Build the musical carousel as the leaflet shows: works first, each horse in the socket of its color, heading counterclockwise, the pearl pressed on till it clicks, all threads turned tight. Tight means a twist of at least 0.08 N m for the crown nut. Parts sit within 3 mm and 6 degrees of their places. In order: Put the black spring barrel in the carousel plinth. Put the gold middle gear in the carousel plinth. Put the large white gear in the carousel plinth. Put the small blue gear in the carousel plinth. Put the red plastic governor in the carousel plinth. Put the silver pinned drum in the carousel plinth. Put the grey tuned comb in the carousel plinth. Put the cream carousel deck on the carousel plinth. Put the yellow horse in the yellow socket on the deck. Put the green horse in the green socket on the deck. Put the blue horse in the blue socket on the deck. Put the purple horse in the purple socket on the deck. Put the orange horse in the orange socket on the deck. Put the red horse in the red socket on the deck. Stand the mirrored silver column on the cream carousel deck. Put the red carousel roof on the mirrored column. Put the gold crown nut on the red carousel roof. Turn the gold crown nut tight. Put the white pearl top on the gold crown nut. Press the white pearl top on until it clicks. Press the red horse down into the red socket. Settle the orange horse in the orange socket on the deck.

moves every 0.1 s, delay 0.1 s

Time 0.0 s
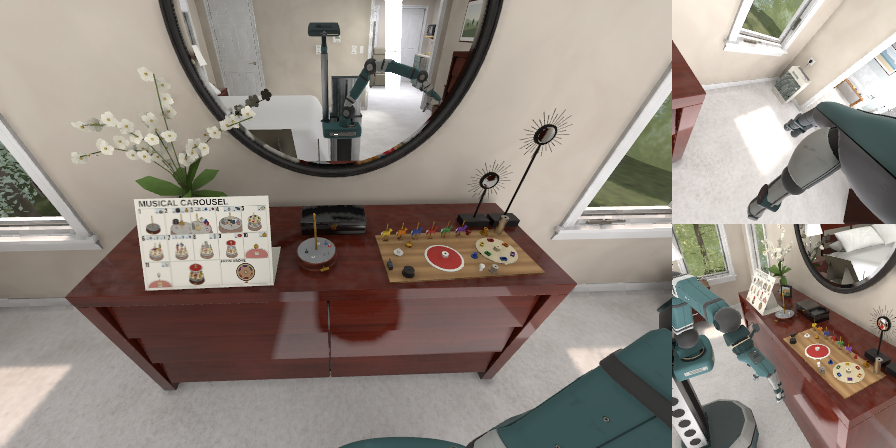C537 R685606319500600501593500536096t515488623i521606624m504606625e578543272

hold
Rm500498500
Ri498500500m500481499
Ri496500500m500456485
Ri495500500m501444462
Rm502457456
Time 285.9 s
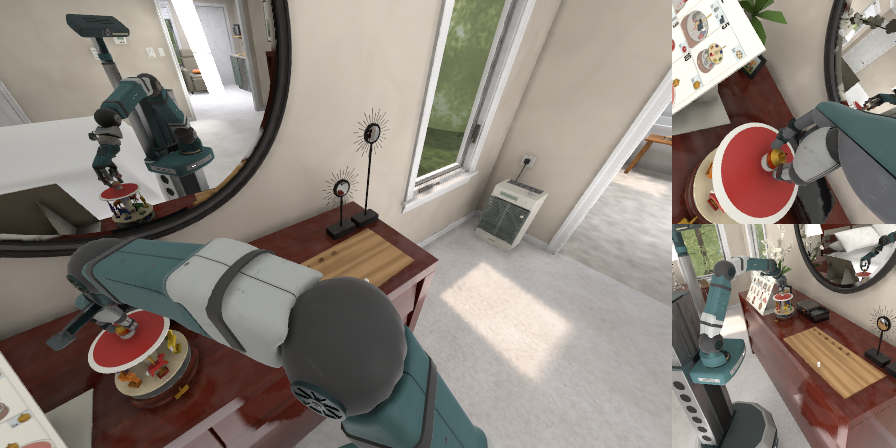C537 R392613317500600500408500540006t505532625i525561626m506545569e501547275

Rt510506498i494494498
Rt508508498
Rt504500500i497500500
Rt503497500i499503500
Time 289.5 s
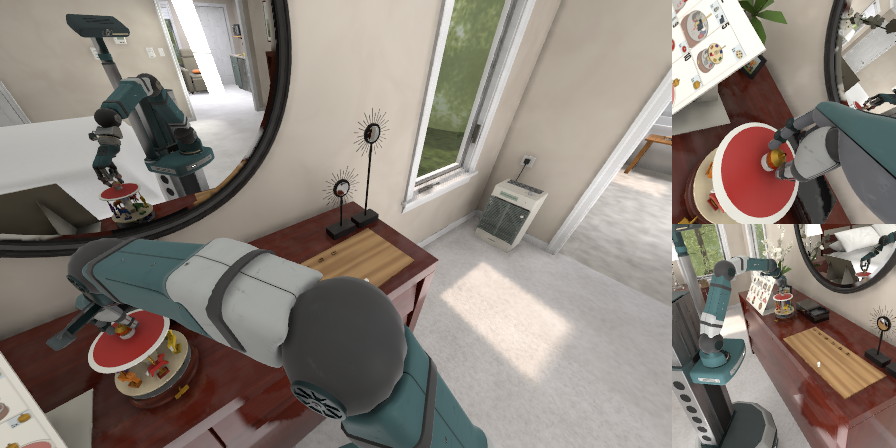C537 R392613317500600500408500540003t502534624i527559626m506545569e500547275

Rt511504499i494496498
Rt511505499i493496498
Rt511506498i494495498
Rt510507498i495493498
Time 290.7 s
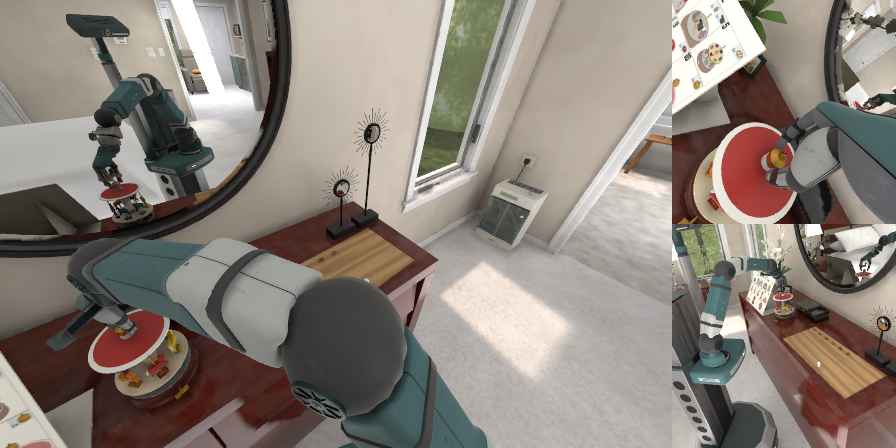C537 R392613317500600500408500540016t508525624i522568625m506545569e500547275

Rt493508500i506492500
Rt502509500i500492499
Rt507510499i495491498
Rt508506500
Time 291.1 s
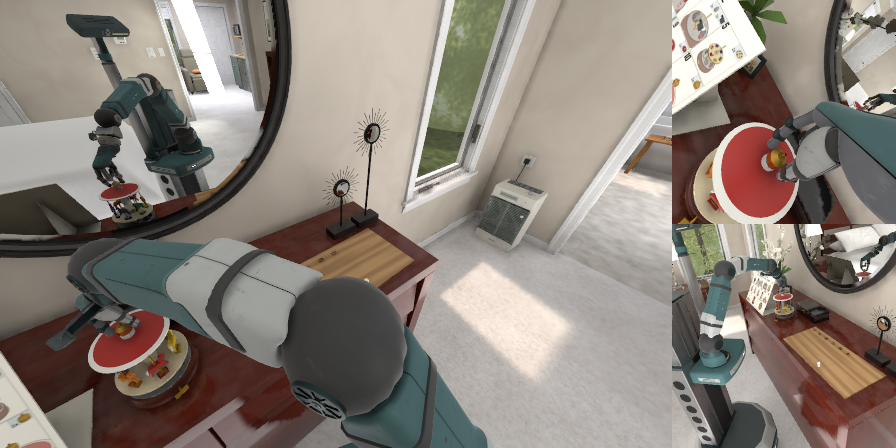C537 R392613317500600500408500540002t500535625i530558625m506545569e500547275

Rt507504500i496495499
R500500500t508503499i496496498
Rt509503499i495496498
Rt510503499i494497498
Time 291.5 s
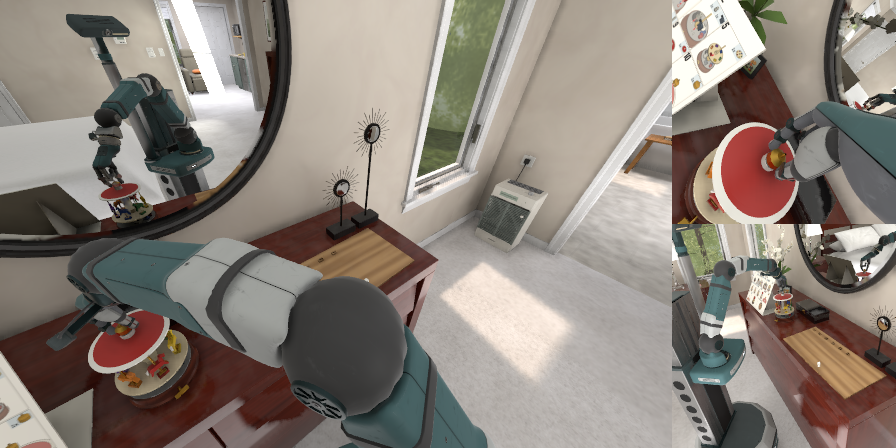C537 R392613317500600500408500540003t502534625i528559626m506545569e500547275

Rt511504499i493496498
Rt511505498i493496498
Rt510506498i493494498
Rt509508498
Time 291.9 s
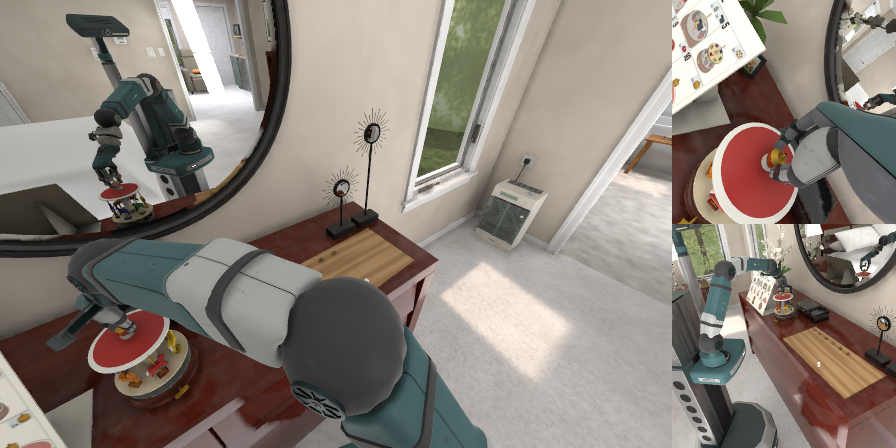C537 R392613317500600500408500540009t509530625i521564626m506545569e500547275

Rt505500500i497500500
Rt503498500i499502500
Rt501496500i499504500
Rt498496499i501503499
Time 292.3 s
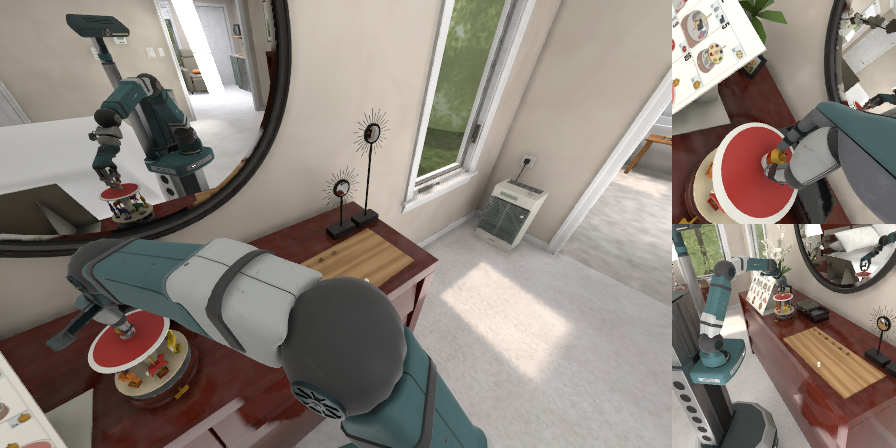C537 R392613317500600500408500540013t516527625i515567626m506545569e500547275

Rt491499499i507501499
Rt485504500i513497500
Rt484508500i515493500
Rt490508500i509492500
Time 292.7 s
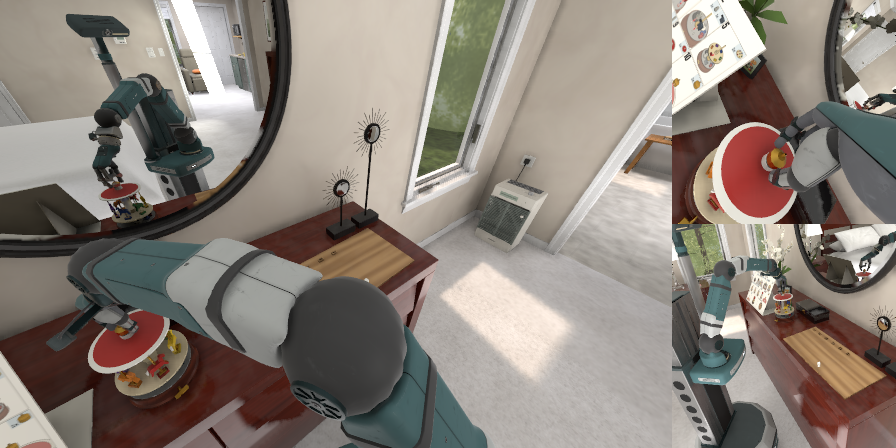C537 R392613317500600500408500540014t505526624i525567625m506545569e500547275

Rt499509500i502491499
Rt505509500i496491499
Rt507509499i494491498
Rt507505500i495495499
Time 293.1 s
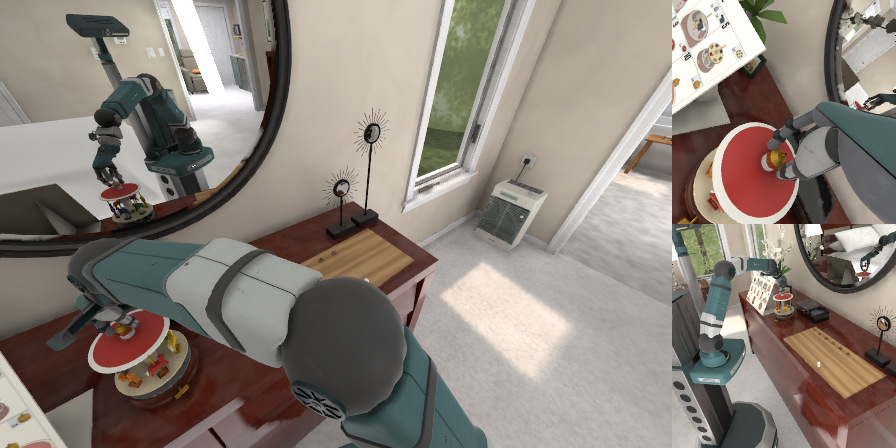C537 R392613317500600500408500540001t500535625i529558625m506545569e500547275

Rt508504499i496496498
Rt509503499i496496498
Rt510503499i495496498
Rt510504499i493496498
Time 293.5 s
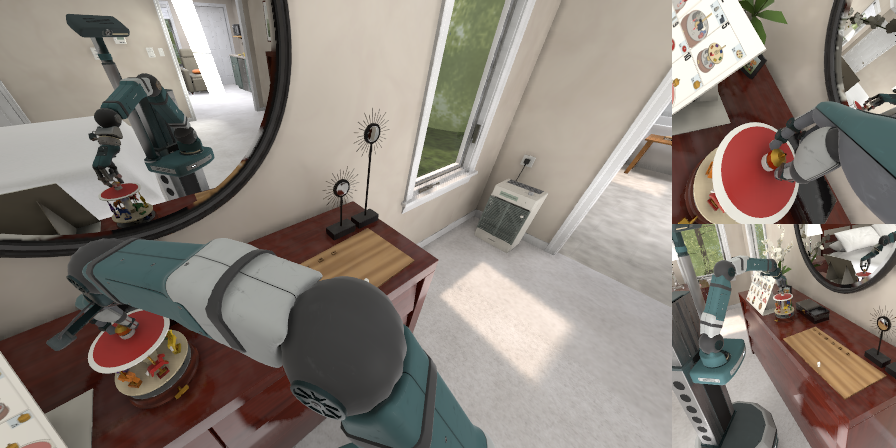C537 R392613317500600500408500540005t503533624i526560625m506545569e500547275

Rt511505499i493496498
R501500500t510506498i493495498
Rt509507498
Rt508508498
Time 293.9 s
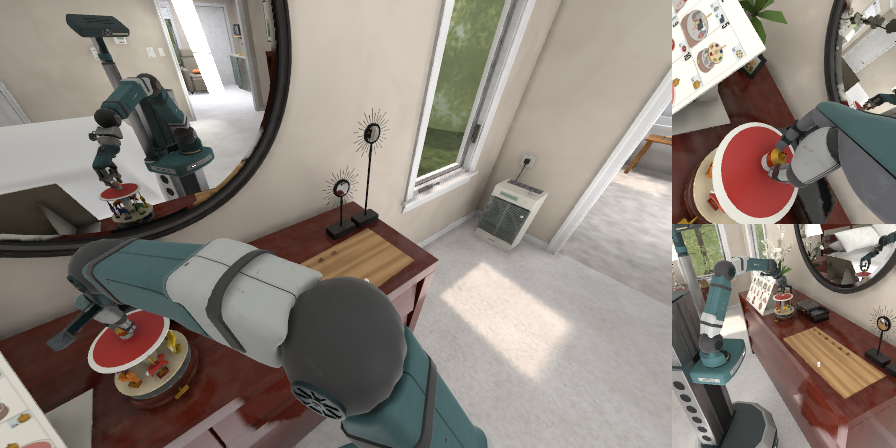C537 R392613317500600500408500540010t511529625i518565626m506545569e500547275

Rt504498500i498501500
Rt502495500i498504500
Ri499504499
Rt494497499i505502499
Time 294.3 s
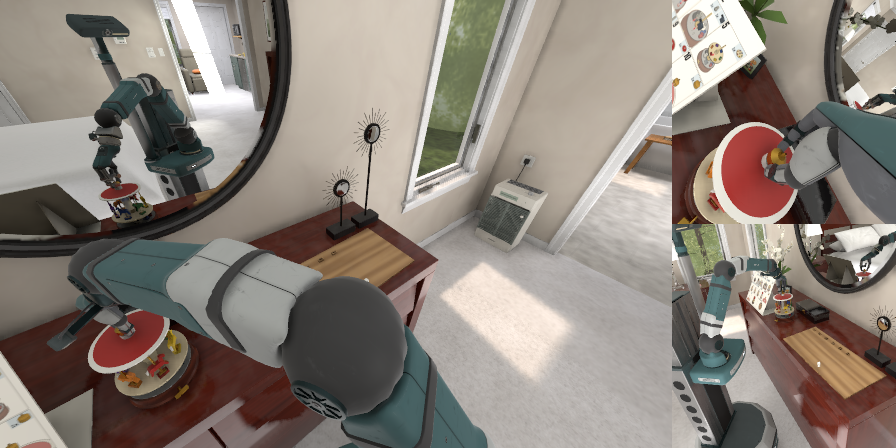C537 R392613317500600500408500540015t516526625i515567626m506545569e501547275

Rt488502500i512498500
Rt484506500i515494500
Rt487509500i512492500
Rt495509499i505492499
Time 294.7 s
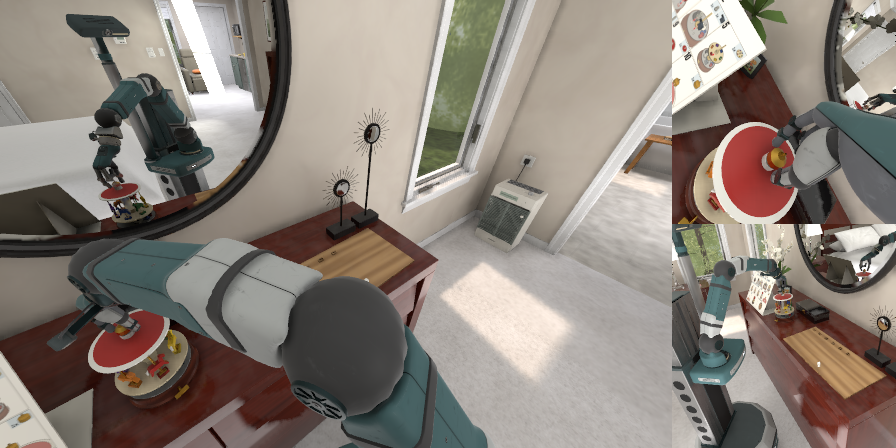C537 R392613317500600500408500540014t505526625i526567625m506545569e501547275

R500500500t503509499i498491499
Rt507509499i494491498
Rt507505500i495494499
Rt507504500
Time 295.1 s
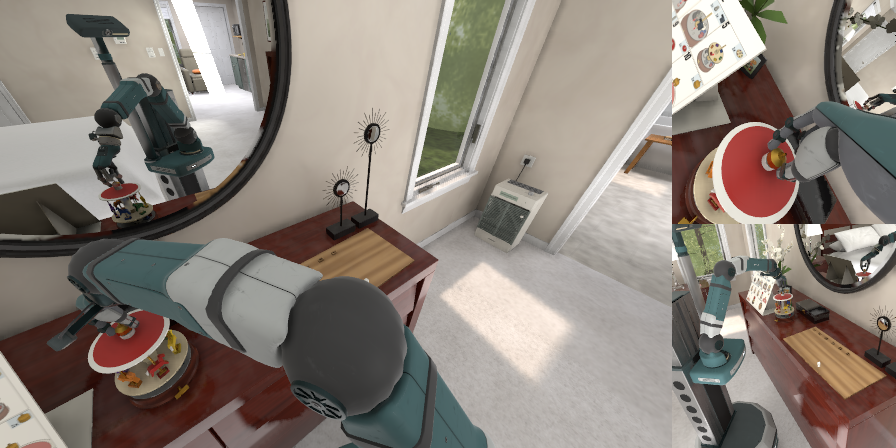C537 R392613317500600500408500540001t501535624i529558625m506545569e500547275

Rt508504500i496496499
Rt509503499i495496498
Rt510504499i493497498
Rt511504498i493496497
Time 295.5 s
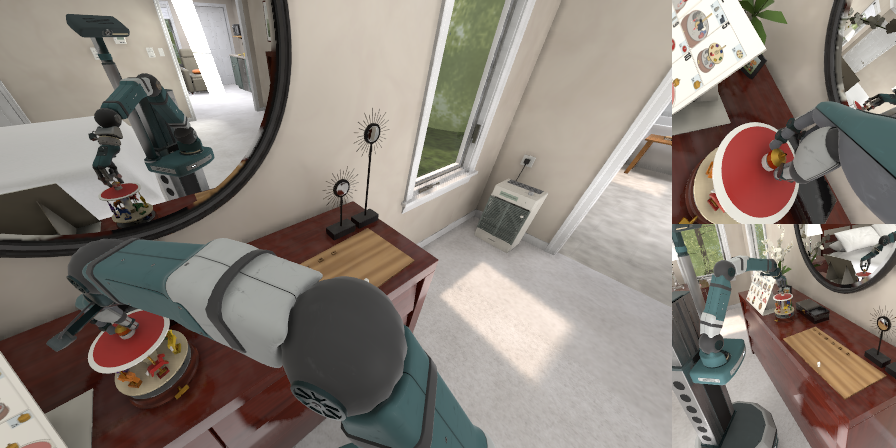C537 R392613317500600500408500540005t504532624i526561626m506545569e500547275

Rt511505498i493495497
Rt510507498i494494498
Rt508507498
Rt504499500i497500500
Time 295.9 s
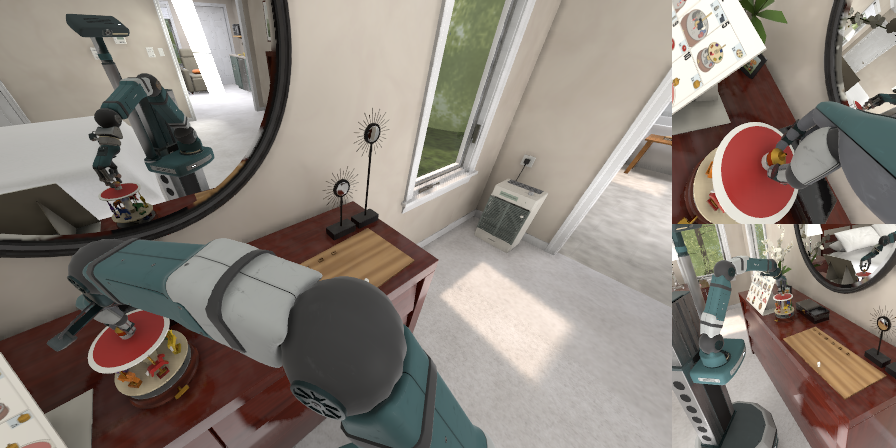C537 R392614317500600500408500540011t513529624i517565625m506545569e500547275

Rt502496500i498503500
Rt501495500i499504500
Rt497497500i502503500
Rt490500500i509500500
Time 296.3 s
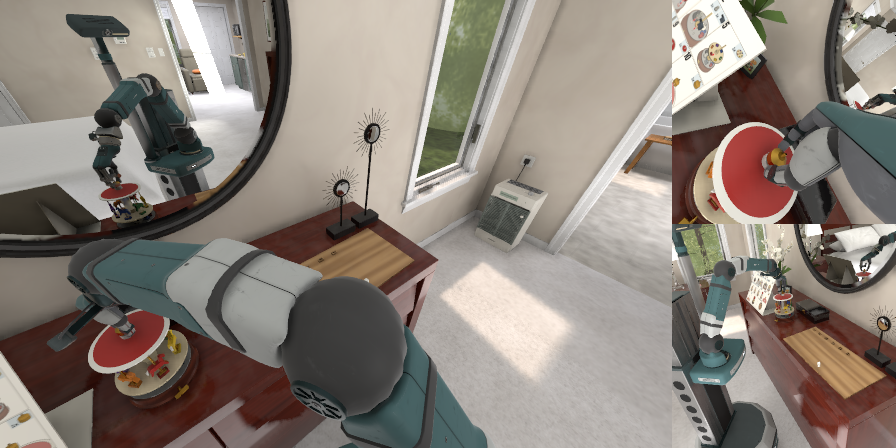C537 R392613317500600500408500540016t515525624i515568626m506545569e500547275

Rt485505500i514495500
Rt485508500i514492500
Rt492509499i508492499
Rt500509500i501492499
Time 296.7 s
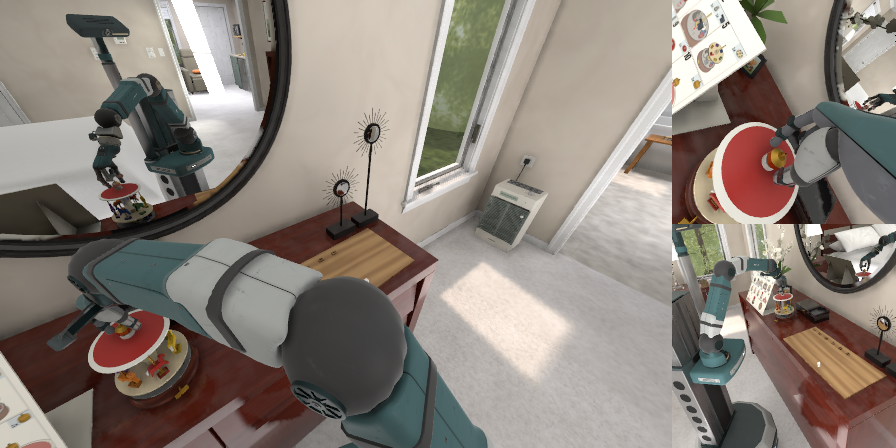C537 R392613317500600500408500540010t499529625i530563626m506545569e500547275

Rt506509499i496491498
Rt507508499i494492498
Rt507504500i495495499
Rt507503500
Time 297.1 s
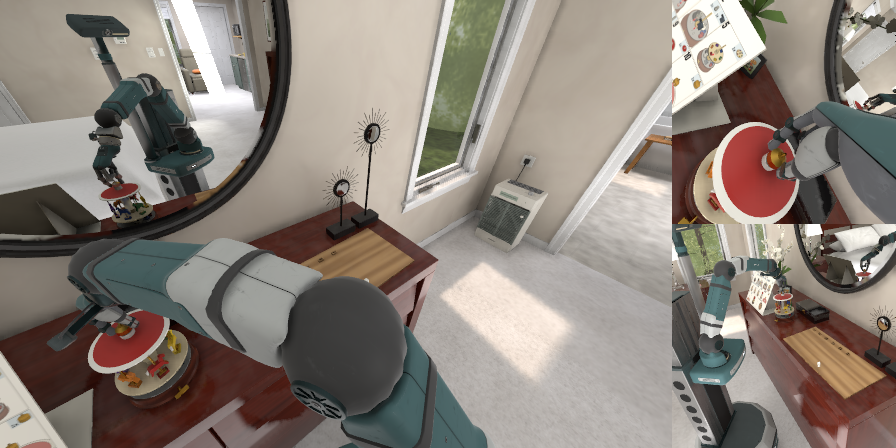C537 R392614317500600500408500540001t501536624i528558625m506545569e500547275

Rt508503499i495496498
Rt510503499i494496498
Rt511504498i493496497
Rt511505498i493495497
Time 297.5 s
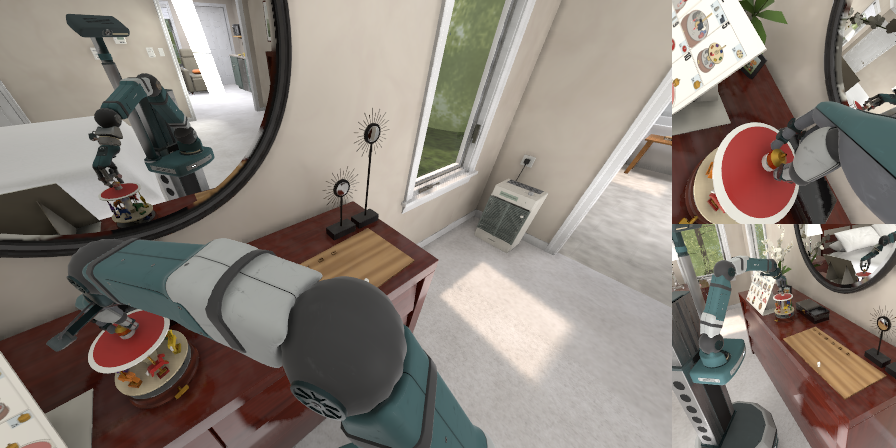C537 R392613317500600500408500540006t504532624i525561626m506545569e500547275

Rt511506498i494494498
Rt509507498i496493498
Rt507508498
Rt503498500i498502500
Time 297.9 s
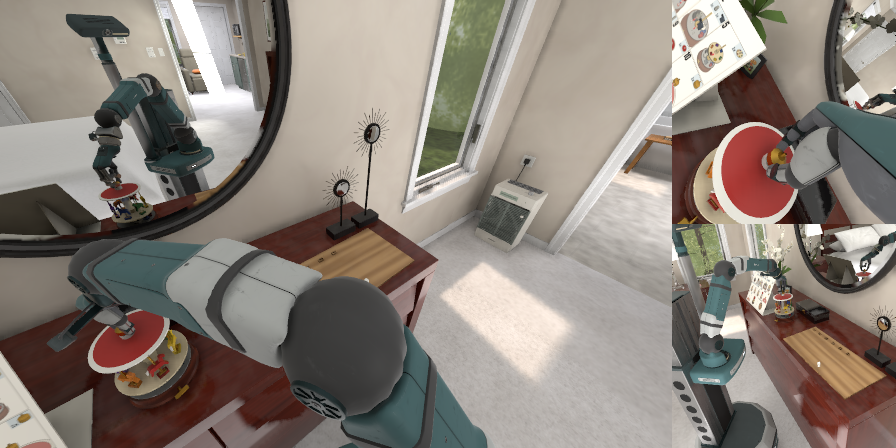C537 R392614317500600500408500540011t513529624i517565626m506545569e500547275

Rt502495500i499504500
Rt499496500i500504500
Rt493498500i506501500
Rt486503500i512497500
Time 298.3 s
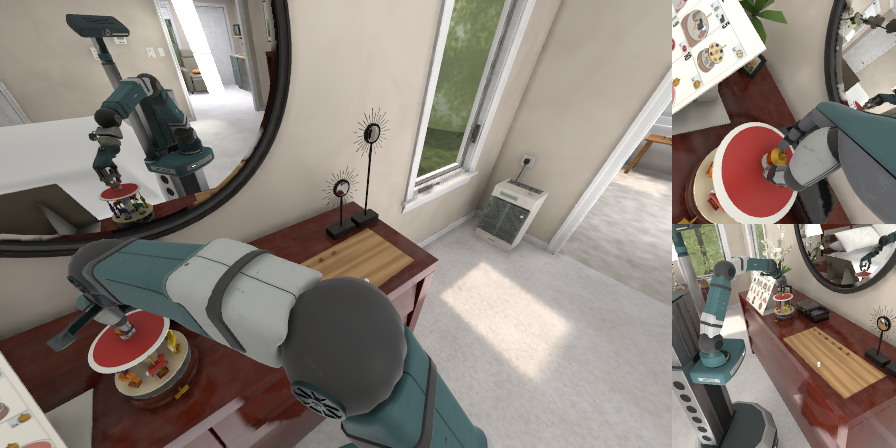C537 R392613317500600500408500540017t515525624i515569626m506545569e500547275

Rt484507500i515493500
Rt489509500i511492500
Rt496509500i503492499
Rt504509499i497491498
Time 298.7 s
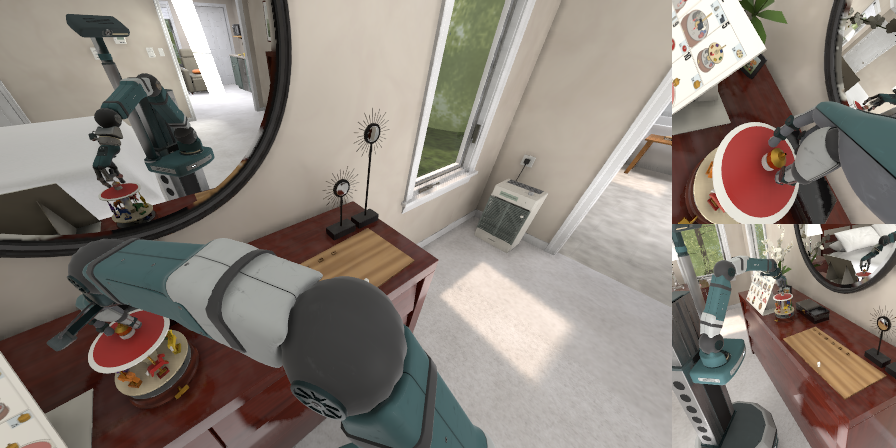C537 R392613317500600500408500540007t499531625i531562626m506545569e500547275

Rt507509499i494491498
Rt508505500i496495499
R500500500t507504500i496496499
Rt508503499i495496498
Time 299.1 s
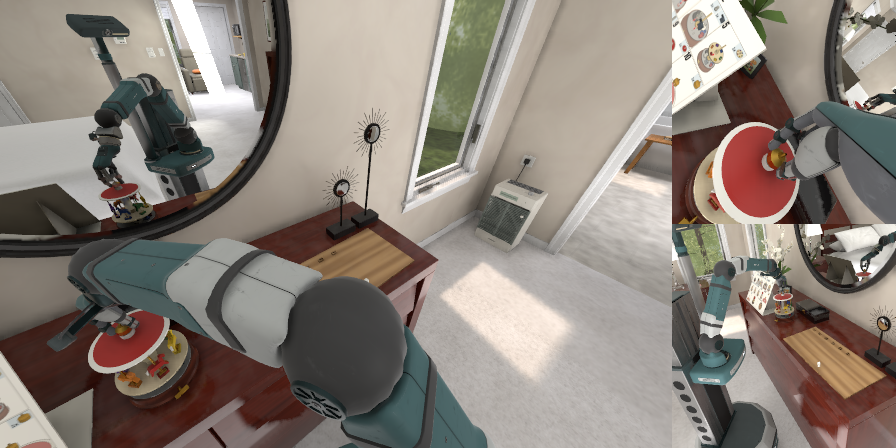C537 R392613317500600500408500540002t501535625i528558626m506545569e500547275

Rt509503499i494496498
Rt510504498i493496497
Rt511505498i494496497
Rt511506498i494495498
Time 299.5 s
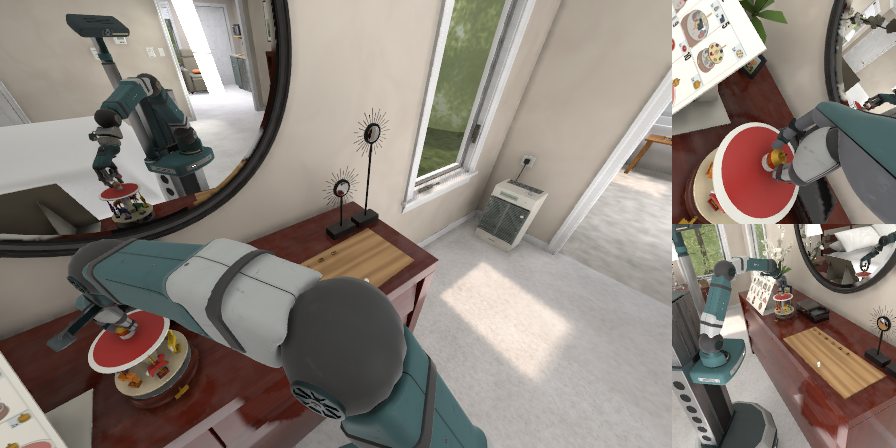C537 R392614317500600500408500540007t505531625i523562626m506545569e500547275

Rt510507498i495494498
Rt508508498
Rt504499500i497501500
Rt502496500i498503500
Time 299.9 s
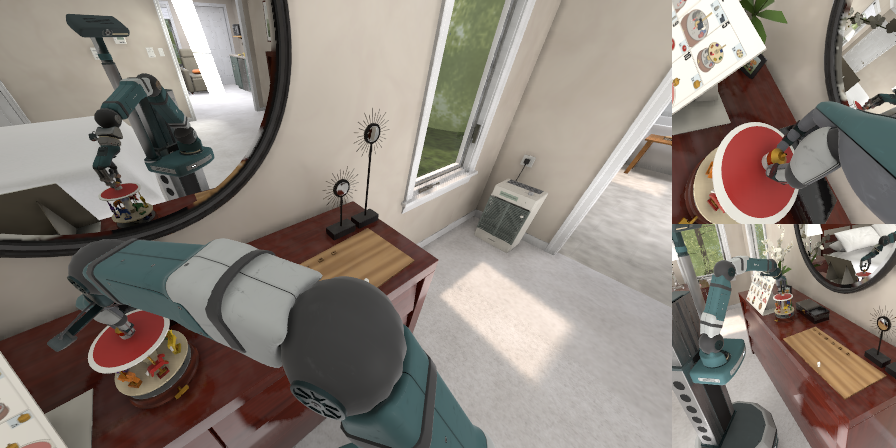C537 R392614317500600500408500540011t514529625i516565625m506545569e500547275

Rt501496500i499504500
Rt496497500i504502500
Rt489501500i511499500
Rt484505500i515495500
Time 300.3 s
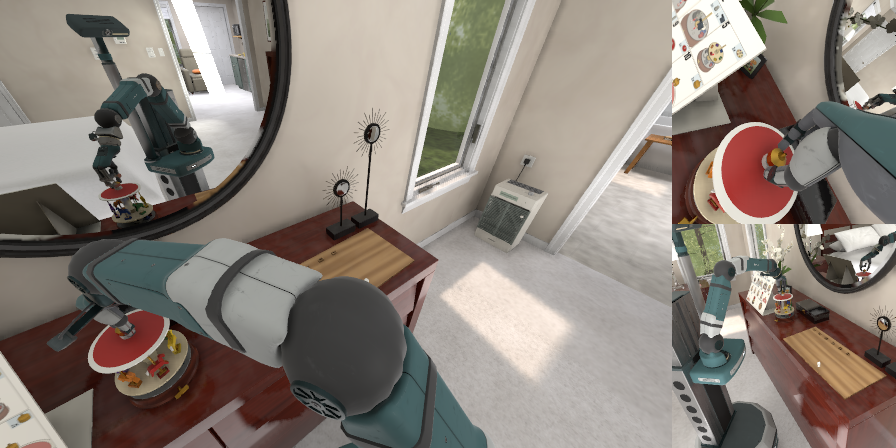C537 R392614317500600500408500540017t515525625i515569625m506545569e500547275

Rt485508500i513492500
Rt493509499i506492499
Rt502509499i499491499
Rt507510499i495491498
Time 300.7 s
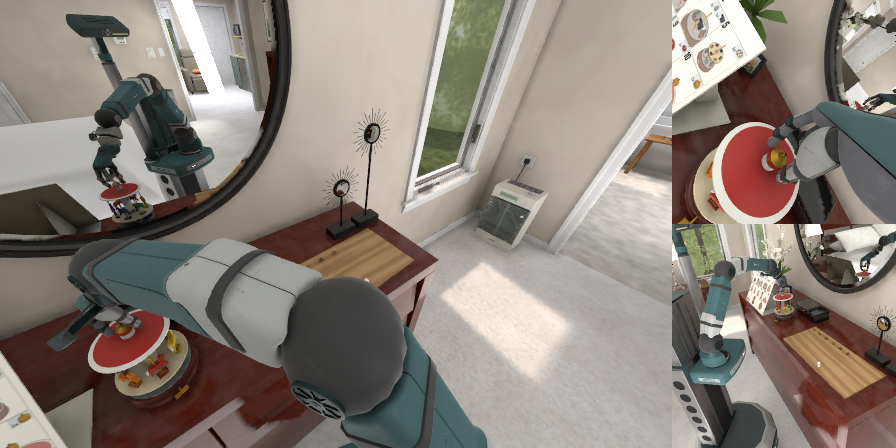C537 R392614317500600500408500540007t498531625i531561625m506545569e500547275

Rt508505500i495494499
hold
Rt507503499i495496498
Rt508503499i494496498
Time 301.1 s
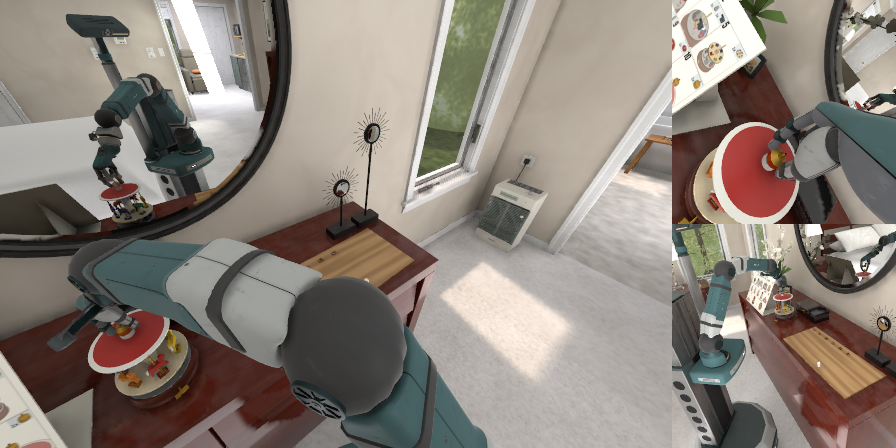C537 R392614317500600500408500540002t502534624i528559626m506545569e500547275

Rt510503499i494496498
Rt511504499i494496498
Rt511505498i494495497
Rt510507498i493494498
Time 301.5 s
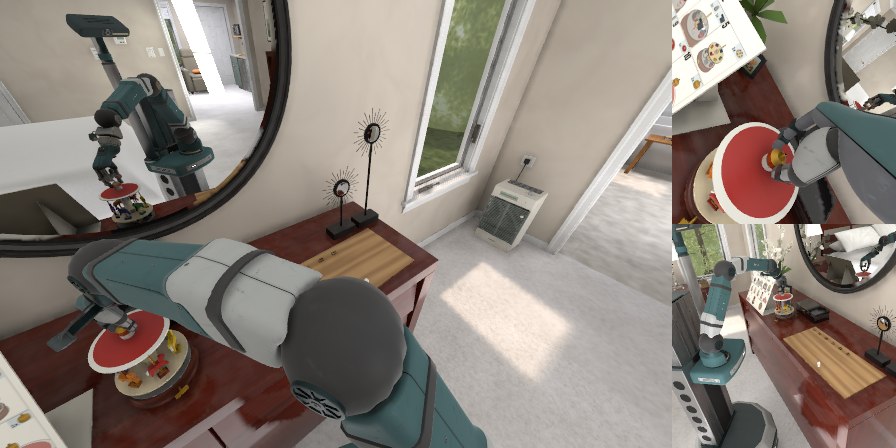C537 R392614317500600500408500540009t508530625i522563626m506545569e500547275

Rt509507498
Rt505500500i497500500
Rt503497500i499502500
Rt501495500i499504500
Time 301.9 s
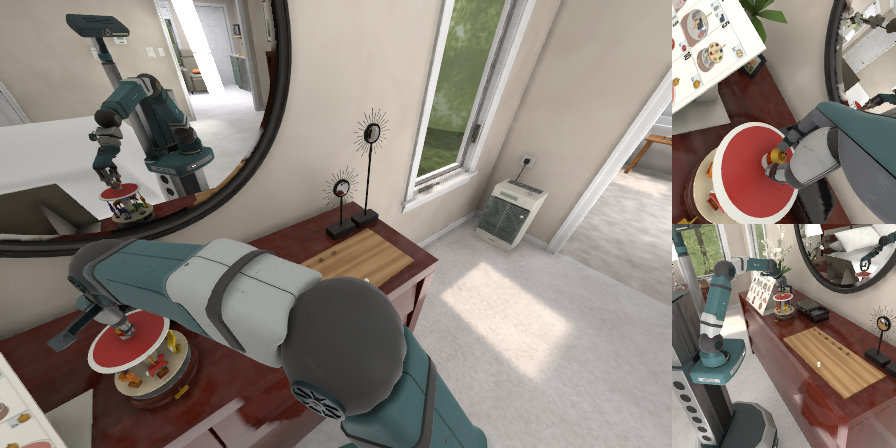C537 R392614317500600500408500540012t515528625i515566626m506545569e500547275

Rt498496499i501503499
Rt491499500i507501500
Rt486504500i514497500
Rt484508500i515493500
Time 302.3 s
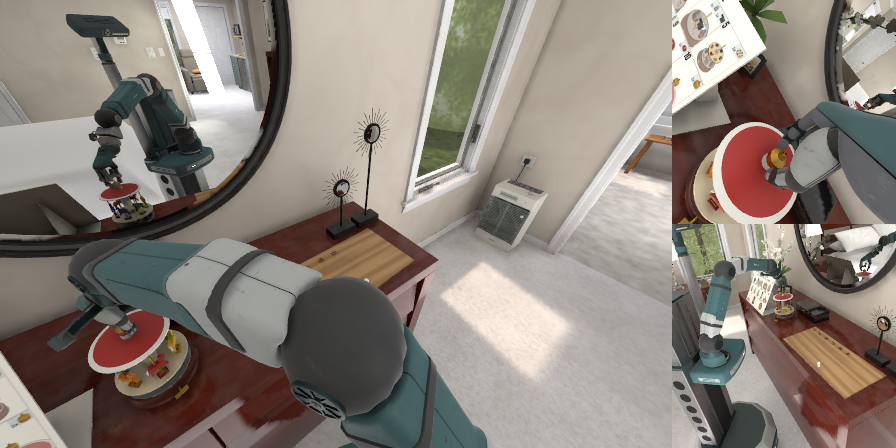C537 R392614317500600500408500540017t511524624i519569625m506545569e500547275

Rt490509500i510492500
Rt498509500i502491499
Rt505509499i496491498
Rt507509499i494491498
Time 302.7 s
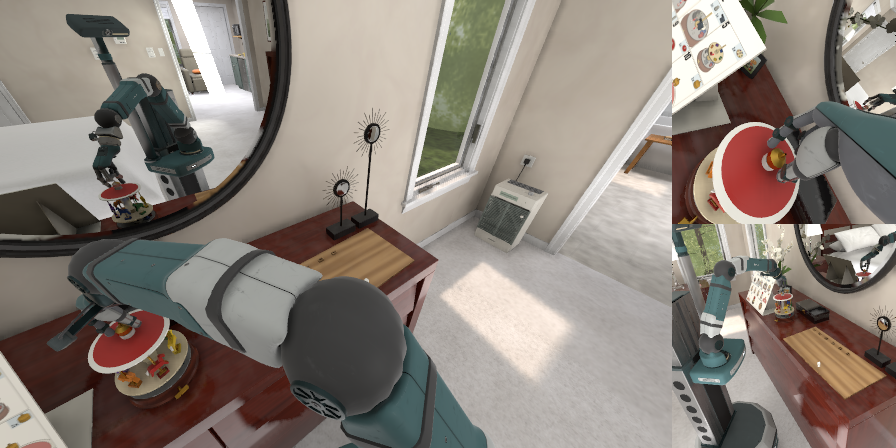C537 R392614317500600500408500540003t499534625i531559625m506545569e500547275

Rt507505500i495495499
Rt508504500
Rt508503499i495496498
Rt509503499i494496498
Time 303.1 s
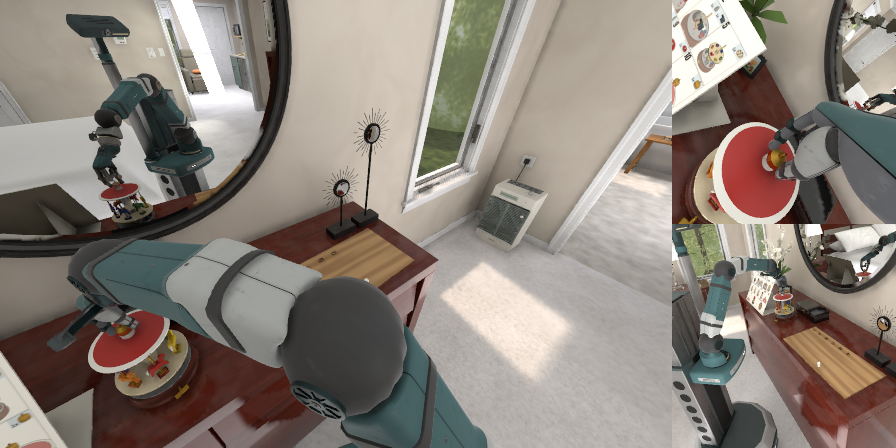C537 R392614317500600500408500540003t502534625i527559626m506545569e500547275

Rt510504498i493496497
Rt511505498i493496497
Rt511506498i494494498
Rt509507498i495493498
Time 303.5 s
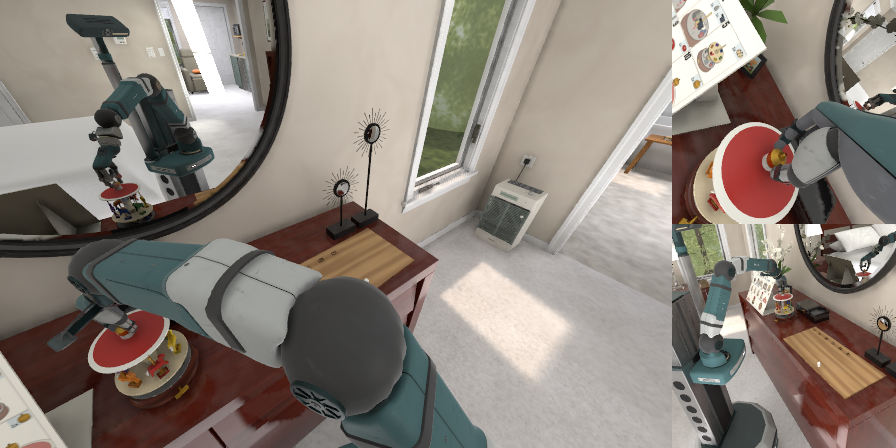C537 R392614317500600500408500540010t509530624i520564625m506545569e500547275

Rt508508498
Rt503499500i498501500
Rt502496500i499504500
Rt500496500
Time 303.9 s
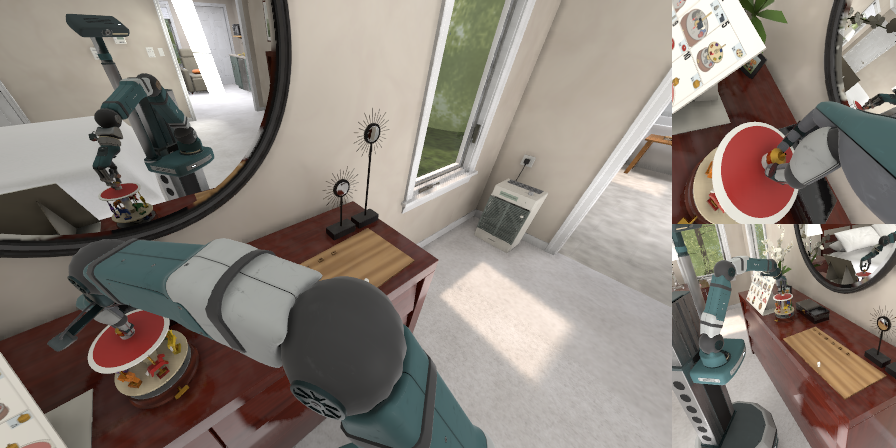C537 R392614317500600500408500540012t515528625i515566626m506545569e500547275

Rt494497500i505502500
Rt488501500i512498500
Rt484506500i516494500
Rt487509499i512492499
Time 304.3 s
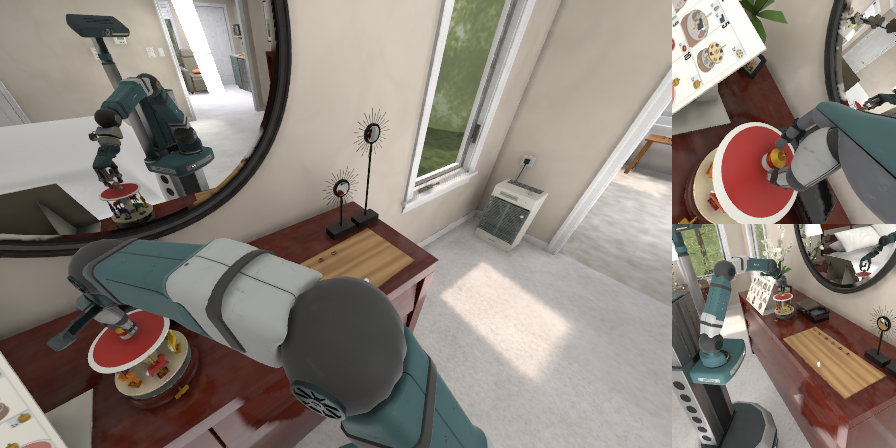C537 R392614317500600500408500540016t507525625i523567626m506545569e500547275

Rt495509499i505492499
Rt503509499i498492498
Rt507509499i495491498
Rt507505500i495494499
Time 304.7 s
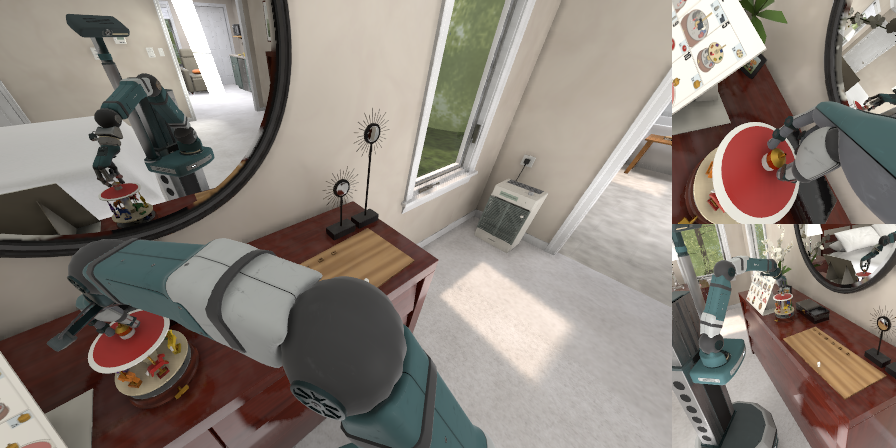C537 R392614317500600500408500540002t500534624i531559625m506545569e500547275

R500500500t507504500
Rt508503500i495496498
Rt509503499i494496498
Rt510504499i493497498
